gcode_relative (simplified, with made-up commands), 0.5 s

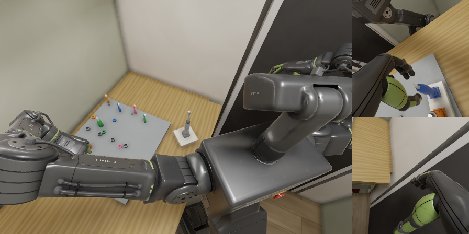R 285 -318 350, 0 0 -100, 96 29 0, 96, tips 15 -12 123, 21 106 124, 4 106 125, -13 107 122, -28 104 102. L 253 510 198, 1 0 -100, 54 84 1, 41, tips 16 -19 124, 23 -74 125, 6 -75 125, -10 -41 62, -22 -39 56. Base. Camera -83 285 848, 54 -22 -81, -31 -95 5

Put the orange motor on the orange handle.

T1 G91 G1 X-0.4 Y0.0 Z0.1
T2 G91 G1 X36.6 Y4.3 Z11.1 A0.1 B-0.1 C36.7 S39.8
T2 M100 (thumb) -0.8 -0.9 0.0
T2 M100 (ring) 0.1 -0.1 3.1
T2 M100 (little) 0.0 0.6 1.9
